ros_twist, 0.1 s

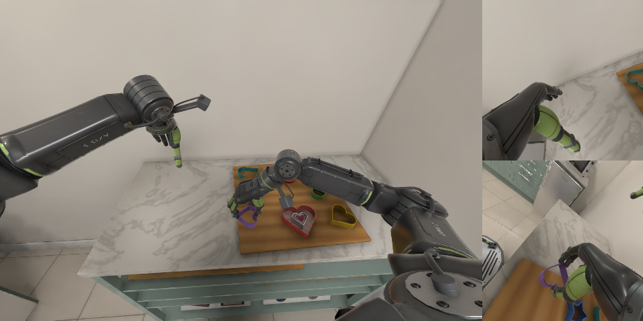R 405 -173 93, 0 0 -100, 38 93 -1, 48, tips 15 15 124, 24 79 125, 6 78 125, -10 43 56, -22 41 51. L 569 -10 272, 0 0 -100, -100 0 0, 96, tips 15 12 123, 21 -106 124, 4 -106 125, -13 -107 122, -28 -104 102. Base. Camera 104 -34 584, 72 -29 -63, -37 -93 0

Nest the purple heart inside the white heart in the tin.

right_twist: {linear: {x: -0.070, y: -0.063, z: -0.001}, angular: {x: -0.02, y: 0.01, z: 1.23}}
right_gripper: {position: 0.033}
right_thumb: {thumb_x: 0.000, thumb_y: 0.000, thumb_z: 0.000}
right_index: {index_x: 0.000, index_y: 0.000, index_z: 0.000}
right_middle: {middle_x: 0.000, middle_y: 0.000, middle_z: 0.000}
right_ring: {ring_x: 0.000, ring_y: 0.000, ring_z: 0.000}
right_little: {little_x: 0.000, little_y: 0.000, little_z: 0.000}
left_twist: {linear: {x: 0.000, y: 0.000, z: 0.000}, angular: {x: 0.00, y: 0.00, z: 0.00}}
left_gripper: {position: 0.096}
left_thumb: {thumb_x: 0.000, thumb_y: 0.000, thumb_z: 0.000}
left_index: {index_x: 0.000, index_y: 0.000, index_z: 0.000}
left_middle: {middle_x: 0.000, middle_y: 0.000, middle_z: 0.000}
left_ring: {ring_x: 0.000, ring_y: 0.000, ring_z: 0.000}
left_little: {little_x: 0.000, little_y: 0.000, little_z: 0.000}
cmd_vel: {linear: {x: 0.000, y: 0.000}, angular: {z: 0.00}}
